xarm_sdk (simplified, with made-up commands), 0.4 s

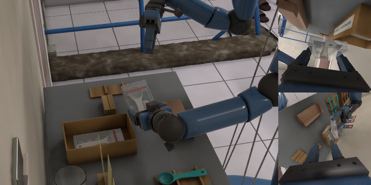R 453 -184 216, 36 67 -65, 31 57 76, 38. L 538 36 130, 5 -92 -39, 100 8 -6, 82. Base. Camera 875 1126 1025, -23 -78 -59, -96 29 -1
right.set_servo_cartesian([452.9, -183.9, 215.6, 130.5, -0.1, 151.4])
right.set_gripper_position(347)
left.set_servo_cartesian([537.7, 36.3, 130.1, -171.8, 67.0, 102.0])
left.set_gripper_position(739)
base.move(0.0, 0.0, 0.0)

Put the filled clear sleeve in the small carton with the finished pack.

right.set_servo_cartesian([453.2, -188.0, 215.3, 130.5, -0.1, 150.9])
left.set_servo_cartesian([559.2, 41.8, 132.1, -175.2, 57.4, 114.0])
left.set_gripper_position(723)
base.move(0.2, 0.2, 0.0)
